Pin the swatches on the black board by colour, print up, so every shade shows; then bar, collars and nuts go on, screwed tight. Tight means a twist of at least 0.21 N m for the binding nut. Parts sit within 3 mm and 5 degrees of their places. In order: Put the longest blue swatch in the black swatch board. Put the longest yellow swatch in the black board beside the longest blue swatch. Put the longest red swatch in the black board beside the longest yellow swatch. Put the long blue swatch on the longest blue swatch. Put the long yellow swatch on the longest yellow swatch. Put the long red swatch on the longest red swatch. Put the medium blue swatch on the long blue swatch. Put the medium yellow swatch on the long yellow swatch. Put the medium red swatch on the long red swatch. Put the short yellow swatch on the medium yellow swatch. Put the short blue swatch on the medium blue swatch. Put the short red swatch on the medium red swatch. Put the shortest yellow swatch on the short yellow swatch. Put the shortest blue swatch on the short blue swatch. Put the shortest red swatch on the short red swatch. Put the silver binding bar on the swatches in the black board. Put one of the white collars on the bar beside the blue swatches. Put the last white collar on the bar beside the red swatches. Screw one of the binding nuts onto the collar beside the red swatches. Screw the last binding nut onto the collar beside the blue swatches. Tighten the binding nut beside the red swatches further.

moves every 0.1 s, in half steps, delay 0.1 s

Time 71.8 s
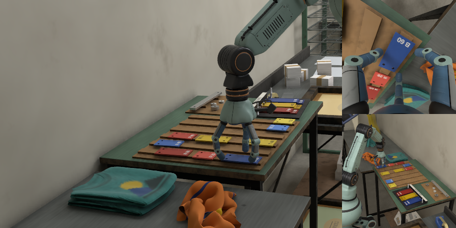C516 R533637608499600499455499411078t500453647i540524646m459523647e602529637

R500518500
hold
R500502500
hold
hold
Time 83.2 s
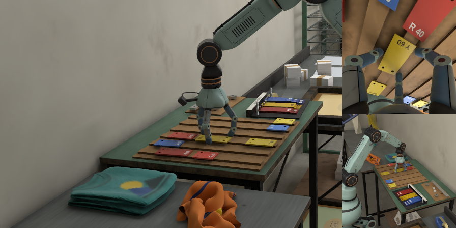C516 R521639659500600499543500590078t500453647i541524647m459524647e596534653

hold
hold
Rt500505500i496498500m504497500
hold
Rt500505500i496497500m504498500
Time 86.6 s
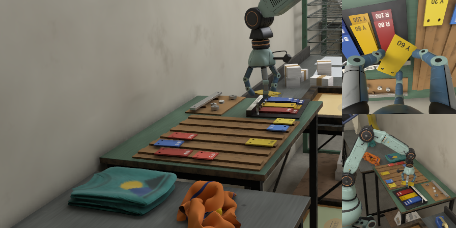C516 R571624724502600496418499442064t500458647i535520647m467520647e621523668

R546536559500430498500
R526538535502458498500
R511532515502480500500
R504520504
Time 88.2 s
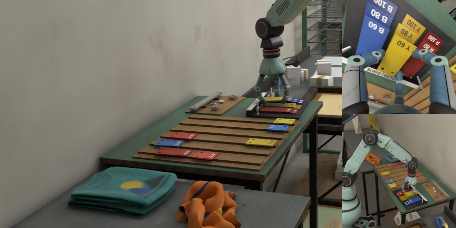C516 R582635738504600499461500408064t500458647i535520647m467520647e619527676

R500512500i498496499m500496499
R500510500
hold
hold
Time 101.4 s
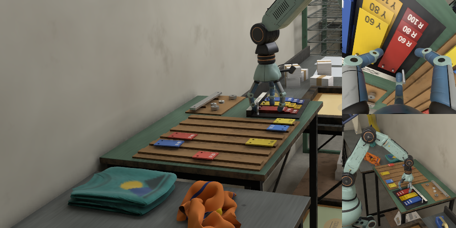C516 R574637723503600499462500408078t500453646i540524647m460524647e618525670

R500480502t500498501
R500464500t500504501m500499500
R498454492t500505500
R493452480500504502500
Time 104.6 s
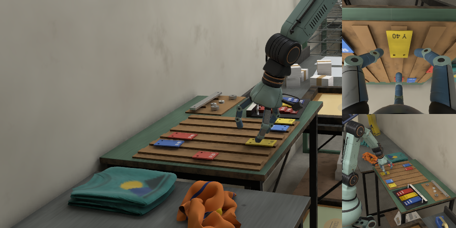C516 R550633643469594515420482443074t500455646i539523647m461522646e631516649

R500522500t500502500i499499500m501499500
R500516500t500503500i496497500m504497500
R500510500t500500501i501500501m499500501
hold
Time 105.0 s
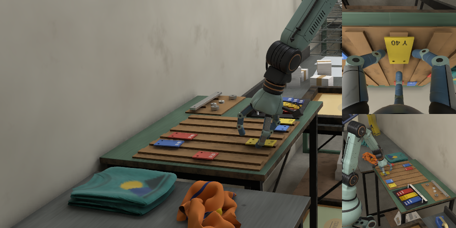C516 R550638643468594515420482443066t500458646i535520646m465520646e628517648

Ri502501500
Ri502501500m499501500
Rt500504500i496498500m505498500
hold
R500500500t500505500
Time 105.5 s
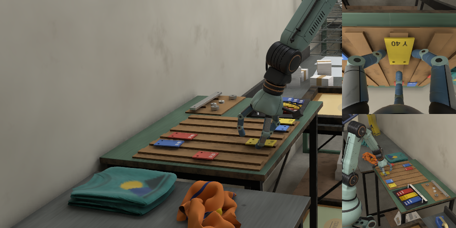C516 R550638643469594515420482443063t500460646i534520647m466520647e628517648

Rt500505500i496498500m504497500
Rt500501500i499500500
Rt500502499i496497499m504497499
Rt500503499i494495498m504497498
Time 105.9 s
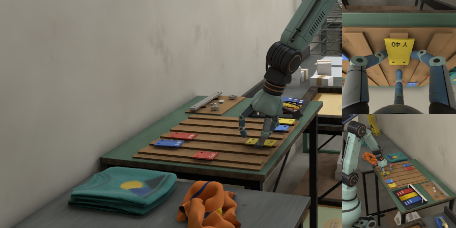C516 R550638643468594515420482443055t500463647i531519647m471517647e628517648

Rt500505499i494495498m505497498
R500494500
R500486500t500505499i496495499
R500468500
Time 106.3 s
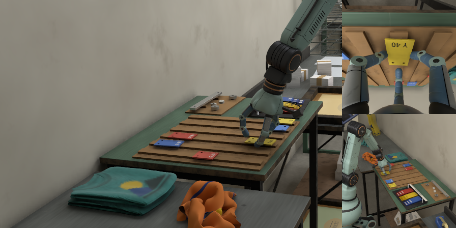C516 R550637643468594515420482443050t500464646i529519646m476514645e628517648

R500452502
R503446514
R508452530500500498500
R516468561
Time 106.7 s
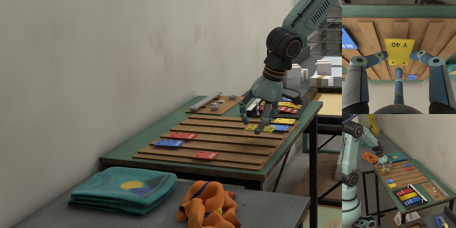C516 R550627645468594515420482443049t500464646i529519646m476514645e636515650

R523484589498498496500
R528494609498498496500
R531498620500498496500i497493499
R531502620500498496500
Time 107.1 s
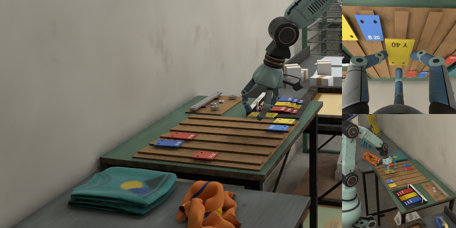C516 R556624666470595512420482442049t500464646i529519646m476514645e644514649

R531502622500498494500
R533500624
R533502624500498496500
R533502622500498494500
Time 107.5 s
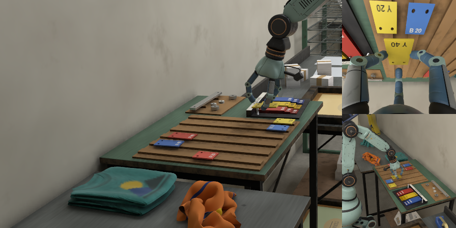C516 R562624689472595511421484441050t500464646i531518647m476514645e641514648

R531502622
R531502622502498496500
R533504622502498494500
R533508618
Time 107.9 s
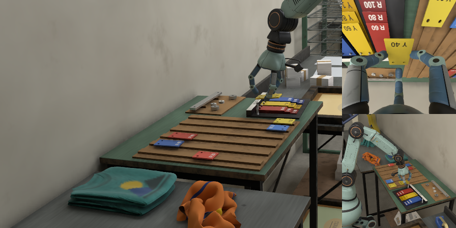C516 R570624719475596509422486439050t500464646i531518647m476514645e632517655

R530514610500500496500
R523524587500498496500
R515534559
R508532530502500498500
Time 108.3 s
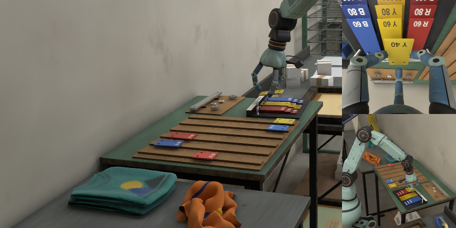C516 R576628741478597508422487439050t500464646i531518647m476514645e626522669

R503524510
R500514502
Ri495495498
hold
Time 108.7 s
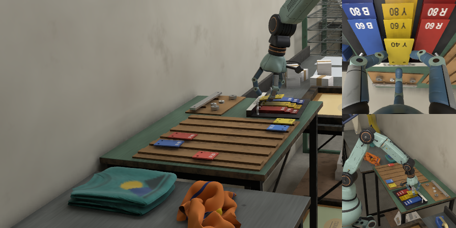C516 R576632743478597509422488439050t500464646i531518647m476514645e624524673

hold
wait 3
R502502498
R504506498502498500500
R502510498502496500500
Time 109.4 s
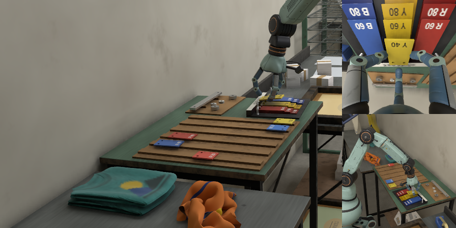C516 R576632743478597509422488439050t500464646i530518646m476514645e624524673

R500510498
R500508500
R500508500
R500508500
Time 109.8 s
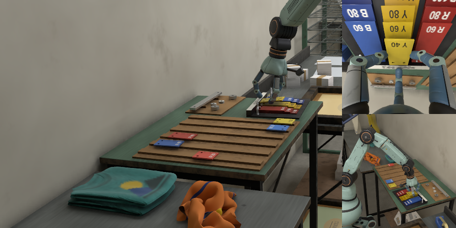C516 R577634743478597509423489437050t500464646i530518646m476514645e623524673

hold
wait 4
Rt500502499i498497499
R498500500t500501500i499500500
Rt500498500i502501500m498501500
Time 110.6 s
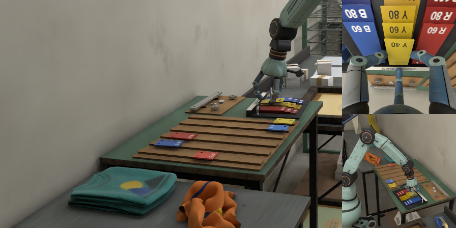C516 R577635743478597509423489437050t500464646i530518646m476514645e623525674

R500498500t500496500i504502500m496502500
R500496500t500496500i504502500m495503500
R500494500m493504501
R500492500t500499500i501500500m493504501
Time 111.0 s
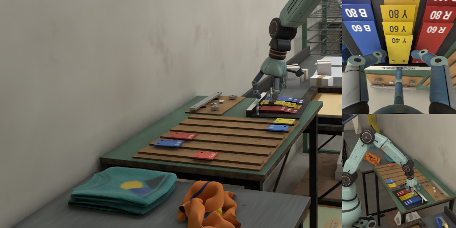C516 R577635743478597509423489437059t500460646i534521646m472516645e623525674

R500486500i501500500
R500470500m497502501
R496458498m498502501
R485460487
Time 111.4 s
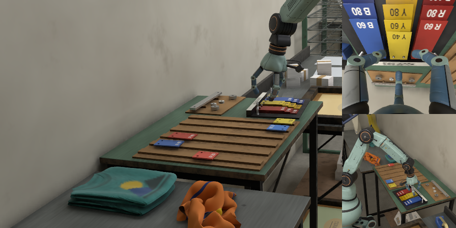C516 R576630743478597510423489437064t500459646i535521646m466519646e624524672

R470470472
R447482453500500502500
R428494434
R415500423500500504500
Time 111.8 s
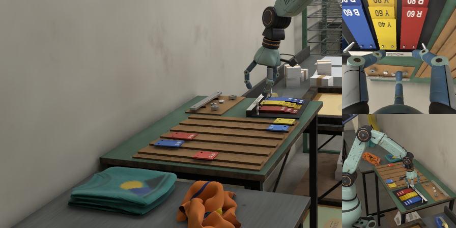C516 R568624735478597510423488437065t500459646i535521646m465520647e625521667

R413500419500502504500
R411500417500502504500
R411500417500500504500
R411500417500500504500
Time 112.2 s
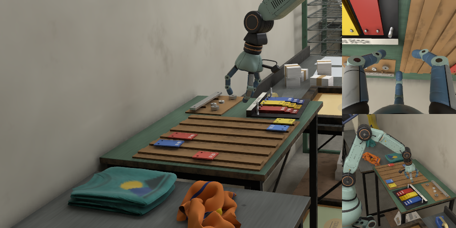C516 R548624717476596511423487438065t500459646i535521646m465520647e622521662

R411500419500500504500
R413500419500500504500
R413502419500500504500
R411500417500500504500
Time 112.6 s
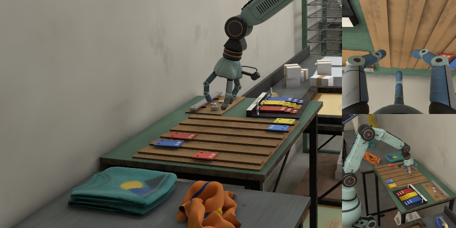C516 R528624698474596512423486438065t500459646i535521646m465520647e616523660

R411500417500500504500
R411500419500500504500
R411502419500500504500
R411502417500500506500
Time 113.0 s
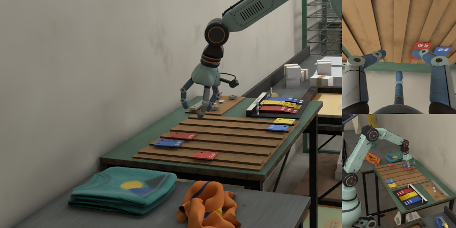C516 R509624680472595513422485439065t500459646i535521646m465520647e605528657

R413502417
R415506421500500504500
R422512428500500504500
R441522445500500504500
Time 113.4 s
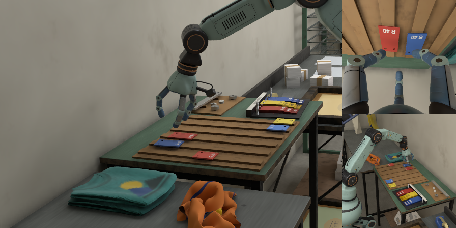C516 R490625662470595513423484439065t500459646i535521646m465520647e592537651

R462530464
R481528483
R494520494500500502500
R500512500
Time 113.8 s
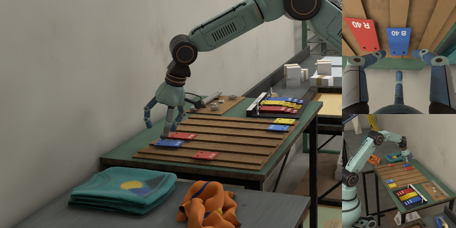C516 R482631656469594513423483439065t500459646i535521646m465520647e584544648

hold
hold
hold
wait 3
R502508500500498502500
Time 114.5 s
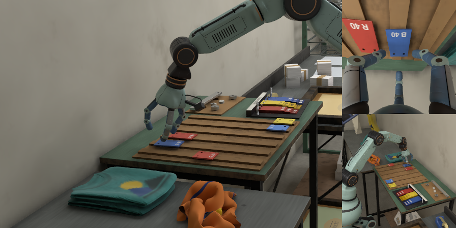C516 R482632656469594513423483439065t500459646i535521646m465520647e584545648

R504516500
R504522500
R502524500
R500522500
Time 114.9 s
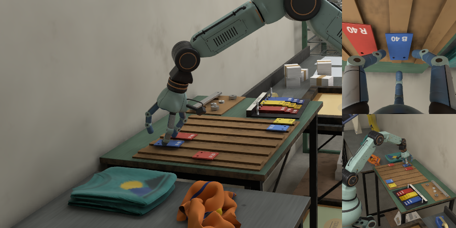C516 R483634656468594513423482438065t500459646i535521646m465520647e584545648

R500516500
hold
hold
R500502500
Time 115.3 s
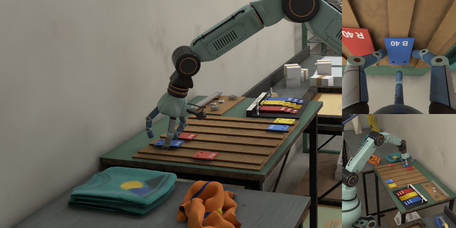C516 R483638656468594513423482438065t500459646i535521646m465520647e583546648

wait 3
Rt500504500i496497500m504497500
hold
Rt500504500m504497500
Rt500504500i496498500m504498500
Rt500501500i499499500m501499500
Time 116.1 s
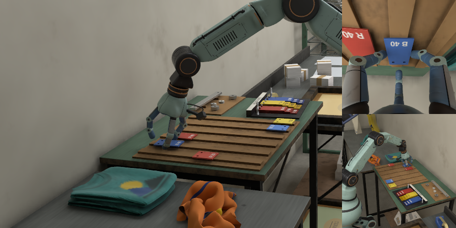C516 R483638656468594513423482438057t500463646i532519646m469518647e583546648

Rt500504499i495496498m505497498
hold
R500496500t500505499i494496499m505498499
R500490500i496496499
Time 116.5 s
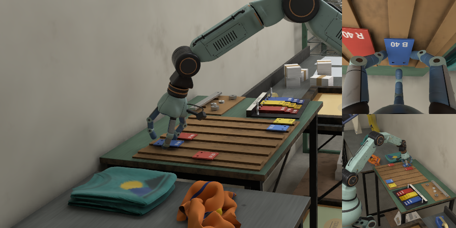C516 R483638656468594513423482438052t500464646i530518646m473515645e583546648

R500478500i496495499
R500460500
R504448506
R513446513
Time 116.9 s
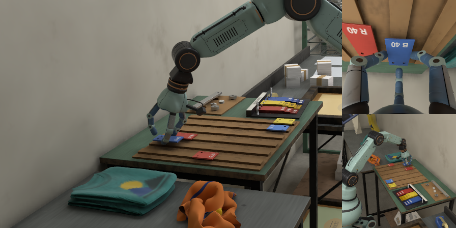C516 R483633656468594513423482438050t500464646i529519646m476514645e584544648

R530458532498500500500
R553478555
R570490574498500498500i497494499
R581496583498500496500
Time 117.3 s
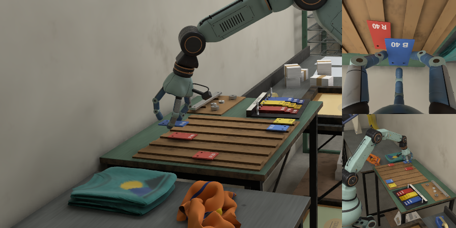C516 R490624663467594512424482438050t500464646i529519646m476514645e592537651

R585500589498500496500
R587500591498500496500
R587500589498500494500
R587500587498500494500
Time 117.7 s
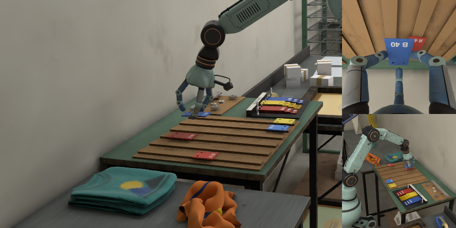C516 R508624682469594511423482438050t500464646i530518646m476514645e604529657

R585500587498500496500
R585500589498500496500
R587500589498500496500
R587500589498500496500
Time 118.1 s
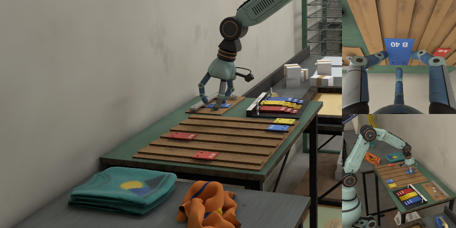C516 R527624701471595509423482438050t500464646i530518646m476514645e614524661

R587500589498500496500
R583500587498502496500
R585500589500502494500
R585500589500500494500
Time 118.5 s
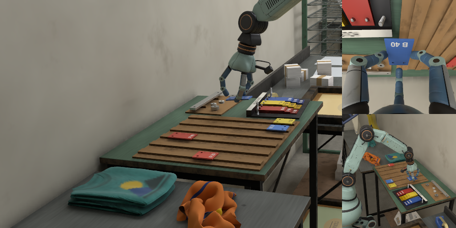C516 R544624719473596507423482439050t500464646i530518646m476514645e620523665

R585500589498500496500
R585500589498500496500
R585504589
R581510585500500496500
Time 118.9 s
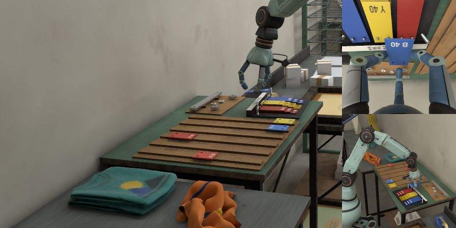C516 R563624738475597505422483439050t500464646i530518646m476514645e622524672

R570520570
R549530549500500498500
R528530530500500498500
R513526513
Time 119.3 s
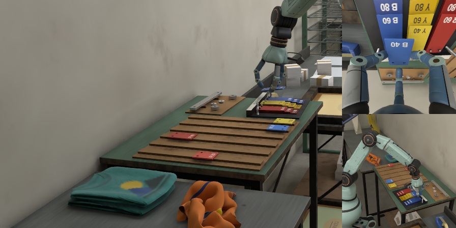C516 R581628756477597504422484439050t500464646i530518646m476514645e623528682

R502518502i497493499
R500508498
R500502500
hold
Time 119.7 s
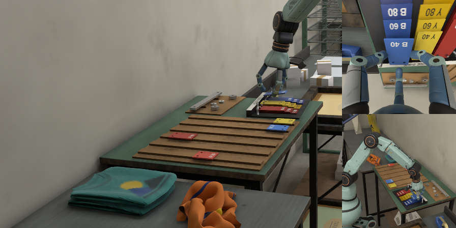C516 R583632758477597504422484439050t500464646i531518647m476514645e623529684

hold
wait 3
R500502498500502500500
R500506498500504500500
R500508498i495495498
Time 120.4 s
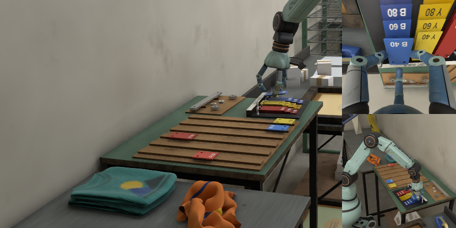C516 R583632758478597504422485440050t500464646i531517647m476514645e623529684

R500508498
R500508500
R500508500
R500508500
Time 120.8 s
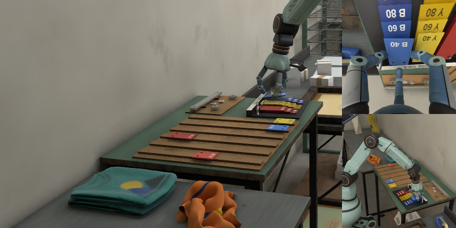C516 R583634757478597504421485441050t500464646i531518646m476514645e623530684

hold
hold
hold
hold
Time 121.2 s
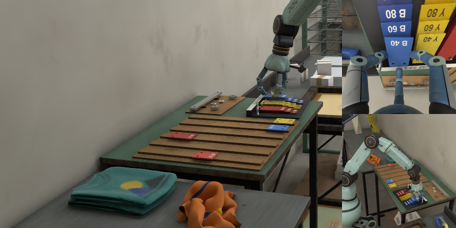C516 R583635757478597504421485441050t500464646i531518646m476514645e623530685

hold
R500500498
hold
hold
hold
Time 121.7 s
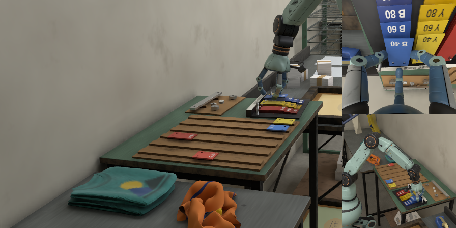C516 R583635757478597504421485441050t500464646i531518646m476514645e623530685

hold
hold
hold
R498500500
hold
R500500500
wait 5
Rt500502500i498498500
R498500500t500499500i499500500
Rt500498500i502501500m498501500
R500498500t500496500i504502500m496502500
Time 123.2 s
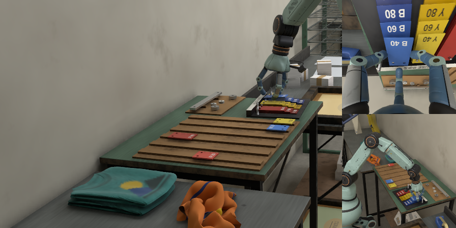C516 R582635757478597504421485441051t500463647i531518646m476514645e622530685

R500496500t500496500i504502500m495503500
R500494500t500498500i502501500m493504501
R500490500m493504501
R500484500i501500500m494503501
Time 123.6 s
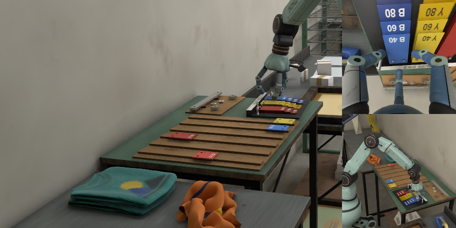C516 R582634757478597504421485440060t500459647i534520646m471517645e623530684

R500468498
R496456496
R481460483
R464474466500502502500
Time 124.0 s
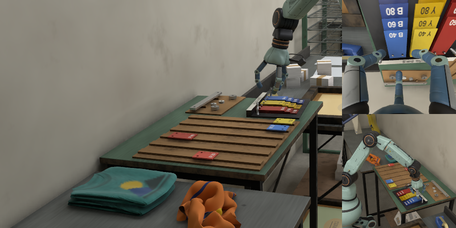C516 R582628757478597504421485441065t500459647i535520646m466520646e624528682

R441486443
R423496424502502502500
R413500415
R411500413502500504500
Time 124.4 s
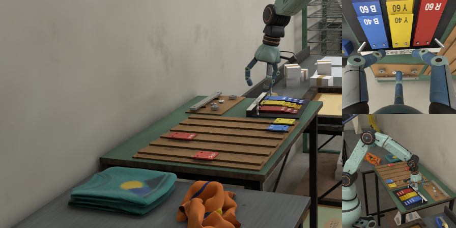C516 R570624745477597506420484442065t500459647i535520646m465520646e622525674

R411500413502502504500
R411498413502502504500
R409500411502502504500
R409500411502502504500
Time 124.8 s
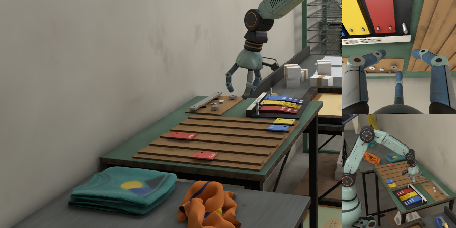C516 R550624726475596508420484442065t500459647i535520646m465520646e620523666

R409500411502500504500
R409500411502500504500
R409500413502502504500
R409500411502502504500
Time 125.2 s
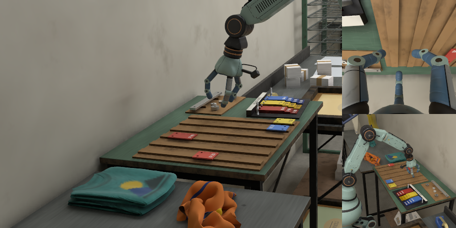C516 R529624706473596511420484443065t500459647i535520646m465520646e614525662

R411500411502502504500
R411500411502502504500
R413504415502502504500
R417510421502500506500
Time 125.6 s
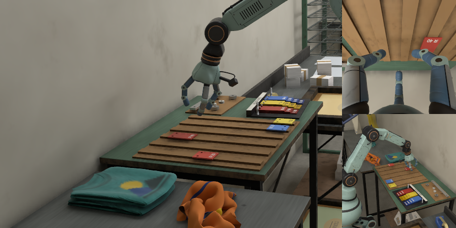C516 R509624686472595513419484444065t500459647i535520646m465520646e604529658

R434520438502500504500
R456528459
R477530477500500502500
R494524492
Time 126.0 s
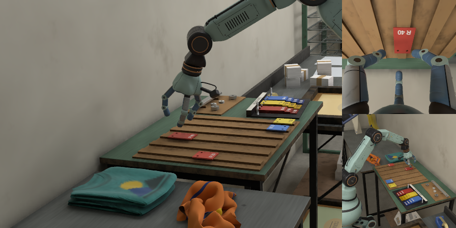C516 R495628673470594515419483444065t500459647i535520646m465520646e593537654

R500512500
R500504502
hold
hold
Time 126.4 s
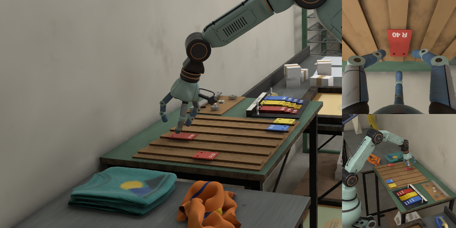C516 R494631672470594515419483444065t500459647i535520646m465520646e592538654

hold
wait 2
R500508498500502502500
R502518498
R502524498
